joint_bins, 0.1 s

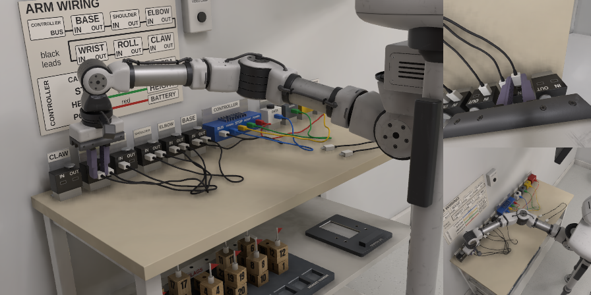R joints -5 102 -90 65 92 -92 70, 777 395 56, 17 1 -98, -1 100 0, 17. Torso joints 437. Base. Camera -255 920 460, 72 -63 -31, -67 -74 -6

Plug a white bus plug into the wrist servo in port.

126 127 128 123 127 128 125 0 128 128 128 128
